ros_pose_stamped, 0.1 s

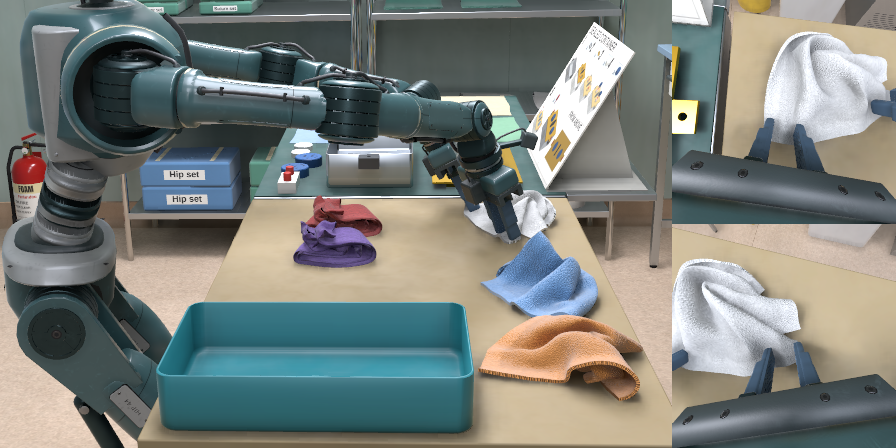R 653 -153 18, 37 7 -93, 20 -98 1, 28. L 655 9 18, 43 -22 -88, -46 -89 0, 28. Base. Camera 8 -1675 576, 21 92 -32, 97 -23 -3
right_pose: {position: {x: 0.6526, y: -0.1528, z: 0.0180}, orientation: {x: -0.976, y: -0.101, z: -0.192, w: 0.017}}
right_gripper: {position: 0.0277}
left_pose: {position: {x: 0.6550, y: 0.0086, z: 0.0184}, orientation: {x: 0.941, y: -0.230, z: 0.241, w: 0.057}}
left_gripper: {position: 0.0280}
base: {forward: 0.0000, left: 0.0000, turn_left: 0.000}

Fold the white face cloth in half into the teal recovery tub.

right_pose: {position: {x: 0.6517, y: -0.1510, z: 0.0130}, orientation: {x: -0.977, y: -0.101, z: -0.188, w: 0.016}}
right_gripper: {position: 0.0247}
left_pose: {position: {x: 0.6542, y: 0.0080, z: 0.0134}, orientation: {x: 0.942, y: -0.230, z: 0.237, w: 0.055}}
left_gripper: {position: 0.0239}
base: {forward: 0.0000, left: -0.0001, turn_left: 0.000}
